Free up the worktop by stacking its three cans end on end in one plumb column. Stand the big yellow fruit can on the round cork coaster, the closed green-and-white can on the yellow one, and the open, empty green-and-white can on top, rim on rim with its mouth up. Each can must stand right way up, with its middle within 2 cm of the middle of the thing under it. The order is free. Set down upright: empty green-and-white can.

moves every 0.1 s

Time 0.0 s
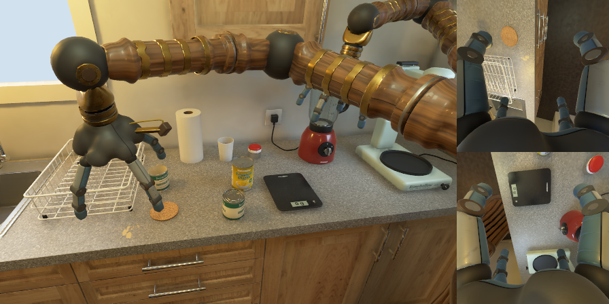C529 R582578464483598499565512575195t500390679i609500679m500609679r391500679e680501523 L438588379497596526580518442195t500610679i610500679m500390679r390500679e530524413

R500499498 L500500498t500499500i499500500m500501500r501500500
R502494497 L504500502t500494500i494500500m500506500r506500500
R505486496500499500500 L509501508t500488500i488500500m500512500r512500500
R509476495499497501500 L513502512t500489500i488500500m500512500r512500500
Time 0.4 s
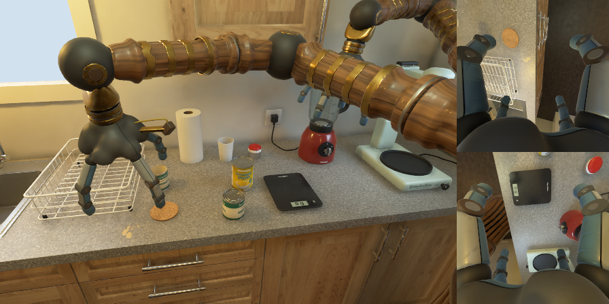C529 R584574463483598499564512576195t500390679i609500679m500609679r391500679e682500522 L440589382497596526580518443180t500600679i600500679m500400679r400500679e532525415

R512466494498495502500 L515502514t500492500i489500500m500511500r511500500
R514459492497492502500 L516502515501500500500t500495500i489500500m500511500r511500500
R515454491497490503500 L516502514t500495500i489500500m500511500r511500500e516499509
R515452491496489503500 L515503514501501500500t500494500i489500500m500511500r511500500
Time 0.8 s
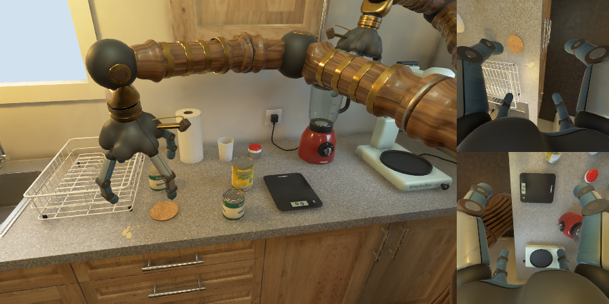C529 R589558461479598493555517582195t500390679i609500679m500609679r391500679e691501521 L446590388496596527580519443161t500593679i588500679m500412679r412500679e540525419

R515452491495489503500 L515503515t500492500i489500500m500511500r511500500
R515452491495489503500 L514503515501500500500t500492500i489500500m500511500r511500500
R515451491496489502500 L515502515502500500500t500491500i495500500m500505500r505500500
R516451490496488502500 L517503516t500491500i496500500m500504500r504500500e518500508
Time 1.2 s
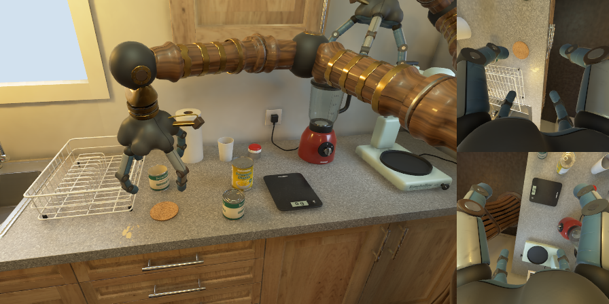C529 R597534457475595483537526589195t500390679i609500679m500609679r391500679e696504520 L454591397496596529579521443137t500581679i576500679m500424679r424500679e548526423

R516451490496488503500 L519504518502501500500t500491500e520498508
R515453491496489503500 L524504525502501500500t500499500i493500500m500507500r507500500e526501510
R515455491496490502500 L531505531502501500500t500491499i478500497m500522497r522500497e534503512
R513459492496492501500 L535506536503501500500t500498500i501500500m500499500r499500500e542502513
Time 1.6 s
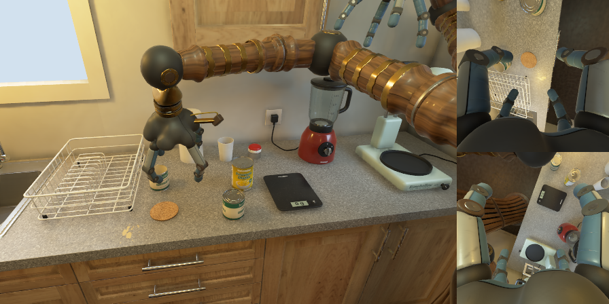C529 R603514453474593473522532592195t500390679i609500679m500609679r391500679e695503520 L465594409496595532579523442114t500572679i562500678m500438678r438500678e561526428

R511466493497495501500 L536506538503501500500t500499500e543502511
R507474493499497500500 L536506538503501500500i511500501m500489501r489500501e543503509
R505482494 L536507537503501500500e542504507
R502490495 L536507537503501500500e542503505
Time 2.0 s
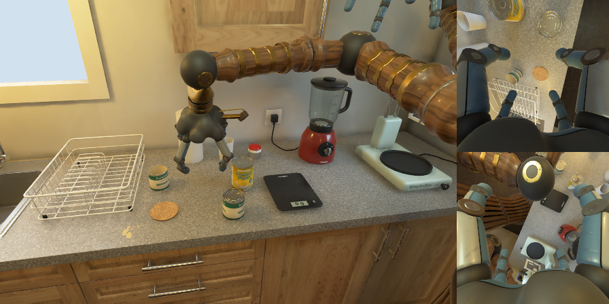C529 R606504452475592471518534592195t500390679i609500679m500609679r391500679e694499519 L481597427496593536578525442126t500573679i573500679m500427679r427500679e580527432

R501496497 L536507538503501500500e542502503
L536509538504501500500e543504502
L536512538504501500500e540507500
L534515538503501500500e538510499
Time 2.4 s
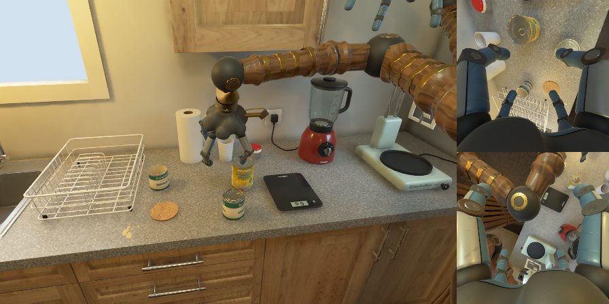C529 R607504452475592471518534592195t500390679i609500679m500609679r391500679e694498519 L497602445496591540577528443126t500573679i573500679m500427679r427500679e600528433

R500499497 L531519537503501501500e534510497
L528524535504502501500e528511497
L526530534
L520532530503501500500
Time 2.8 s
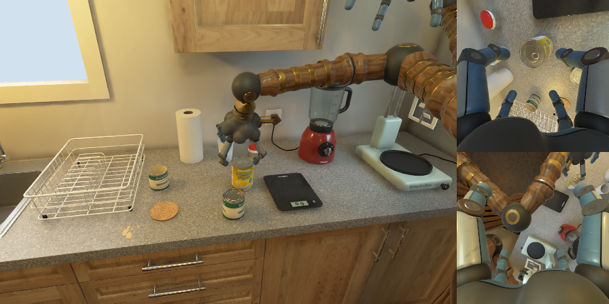C529 R607504451475592471518534592195t500390679i609500679m500609679r391500679e693498519 L509613461496590543576531442126t500573679i573500679m500427679r427500679e613534432

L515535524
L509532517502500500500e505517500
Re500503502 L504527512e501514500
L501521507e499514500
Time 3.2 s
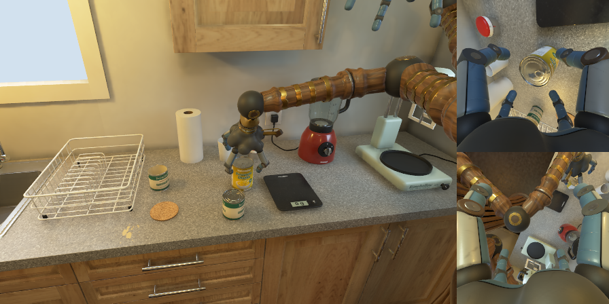C529 R607504451475592471518534592195t500390679i609500679m500609679r391500679e693498519 L512627469497589545576532443126t500573679i573500679m500427679r427500679e616542432

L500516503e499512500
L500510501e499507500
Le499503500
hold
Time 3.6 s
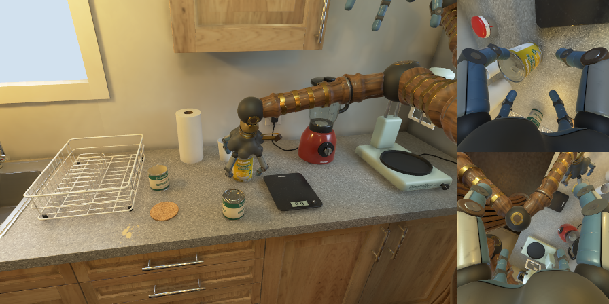C529 R607504451475592471518534592195t500390679i609500679m500609679r391500679e694498519 L512630470496589545576532443126t500573679i573500679m500427679r427500679e616545431

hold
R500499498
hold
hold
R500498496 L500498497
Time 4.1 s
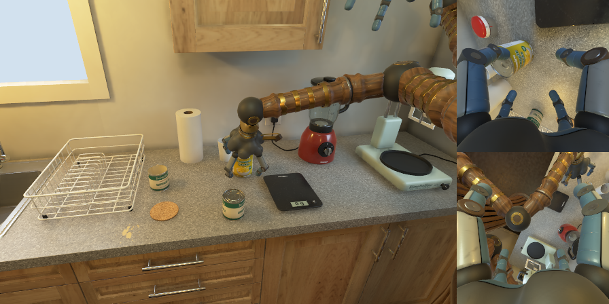C529 R606504451475592471518534592195t500390679i609500679m500609679r391500679e694498519 L512630470496589545576532443126t500573679i573500679m500427679r427500679e616545431

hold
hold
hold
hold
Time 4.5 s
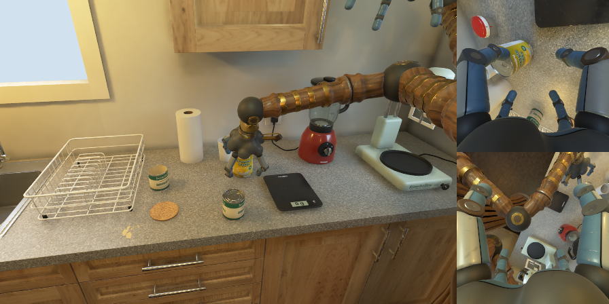C529 R606503451475592471518534592195t500390679i609500679m500609679r391500679e693497519 L512630470496589546576532443126t500573679i573500679m500427679r427500679e616545431

L500494501
L500489505
L501490515501498500500
L502494526501496500500e501496500
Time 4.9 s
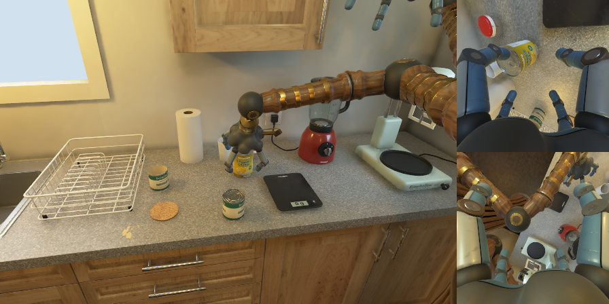C529 R606503451475592471518534592195t500390679i609500679m500609679r391500679e693497519 L512627475496589546577532445126t500573679i573500679m500427679r427500679e617543431

L503497534500494500500e502496500
Re502503500 L503499537500492501500e504500499
L502502532501493501500e504503499
L502504524501495501500
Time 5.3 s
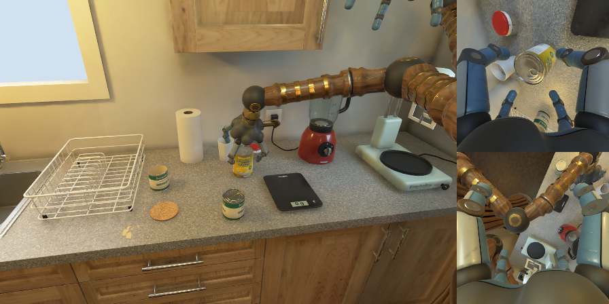C529 R606503451475592471518534592195t500390679i609500679m500609679r391500679e694497518 L513628490491589545582532453126t500573679i573500679m500427679r427500679e618542431

L501508514501497500500
L500508509
L500505503
hold
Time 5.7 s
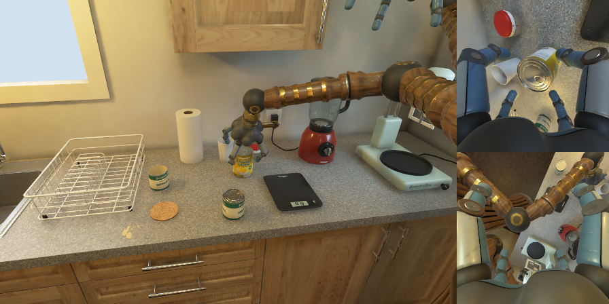C529 R606503451475592471518534592195t500390679i609500679m500609679r391500679e694497518 L513631494490589545583533454126t500573679i573500679m500427679r427500679e617545431

hold
hold
hold
L500506498t500494500i494500500m500506500r506500500
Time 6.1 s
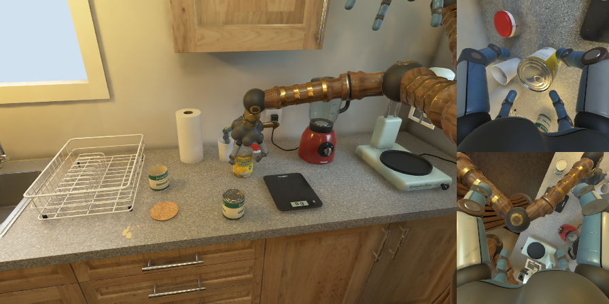C529 R607503451475592471518534592195t500390679i609500679m500609679r391500679e694498518 L513631494490588546583533454126t500573679i573500679m500427679r427500679e617545431

L500512498t500489500i489500500m500511500r511500500
L501515498t500488500i488500500m500512500r512500500
L501515498t500488500i488500500m500512500r512500500
L501511498t500488500i488500500m500512500r512500500
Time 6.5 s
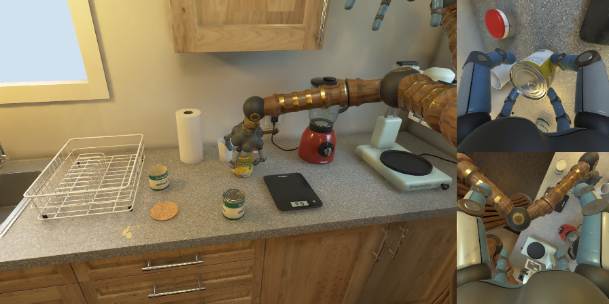C529 R606503451475592471518534592195t500390679i609500679m500609679r391500679e694498518 L513638494490589545583533454097t500557679i559500679m500441679r441500679e617549431

L500506499t500488500i488500500m500512500r512500500e498502500
L500502499t500499500i497500500m500503500r503500500
Lt500491497i486500496m500513496r512500496
Lt500480492i471500489m500528489r527500489
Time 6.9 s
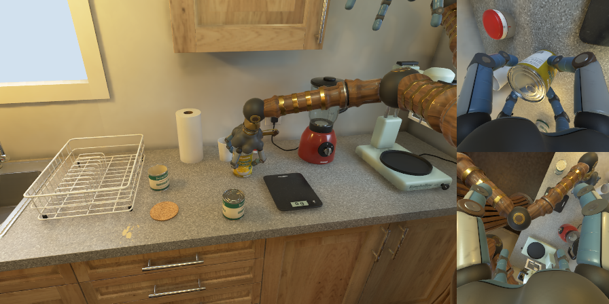C529 R607503451475592471518534592195t500390679i609500679m500609679r391500679e694497518 L513638494490589545583533454086t500553679i554500679m500447679r448500679e616549431

Lt500472489i461500483m500538484r537500484
L500499498500499501500t500474490m500536485r535501485
Li463500485m501536485r535501486
L500498498
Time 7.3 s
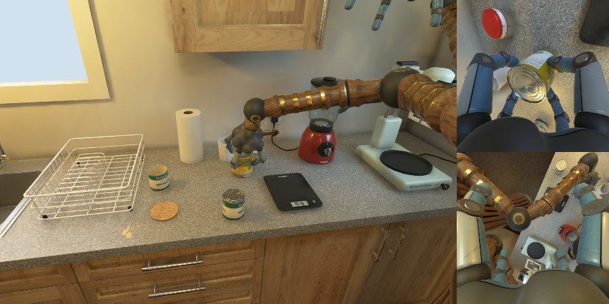C529 R606503451475592471518534592195t500390679i609500679m500609679r391500679e694497518 L513639494490589545583532455083t500551678i552500678m499449678r449499678e617549431

L500490498
L499480498
L494472494
L488468486501498500500e494484502
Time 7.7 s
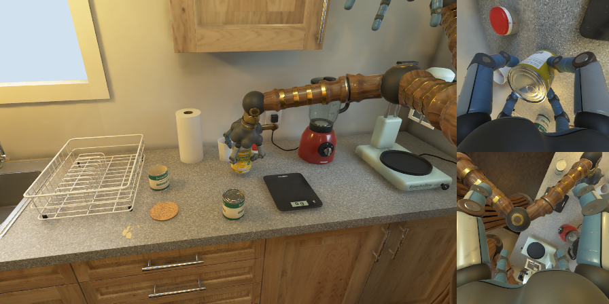C529 R606503451475592471518534592195t500390679i609500679m500609679r391500679e694497518 L511631492489589545583533455083t500551678i552500678m499449678r449499678e617546431

L477472477500494500500e488485503
L467479470500490500500e481489504
L461487465500488499500e478495504
L460491464500487500500e475496504
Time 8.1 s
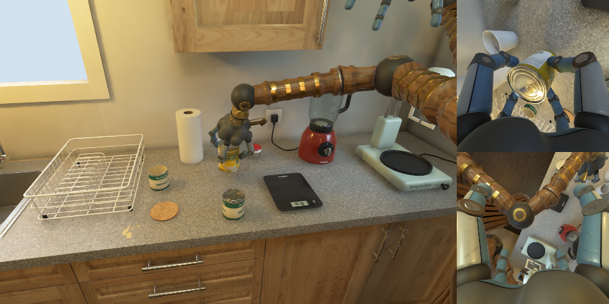C529 R606503451475592471518534592195t500390679i609500679m500609679r391500679e694497518 L496624479483589543589532468083t500551678i552500678m499449678r449499678e611541433

L459494464500487500500e475497504
L460495464500487500500i464500485m502535485r535502485e473499503
L460496463500487500500e473502502
L461496464500487500500e472502502
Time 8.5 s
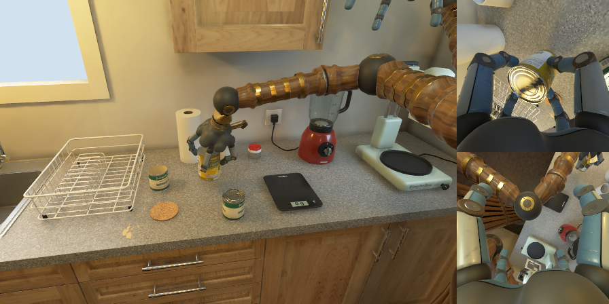C529 R606503451475592471518534592195t500390679i609500679m500609679r391500679e694497518 L478623464475589538594532487083t500551678i552500678m499449677r449500678e599541434

L460498464499487500500e471502501
L460498464499486501500e469503500
L460499464500486501500e469503499
L461501463500487500500e467505497
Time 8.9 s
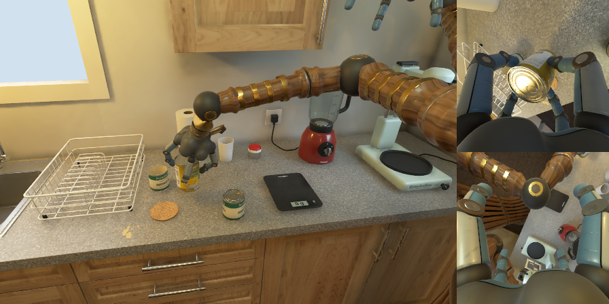C529 R606503451475592471518534592195t500390679i609500679m500609679r391500679e694498518 L460624449468589532595532506083t500552678i552500678m499449677r449500678e586541434

L462502464500488500500m503535486e466507497
L463504466500489501500e467507495
L470508471500492500500e471510495
L476506478500496501500e475508495
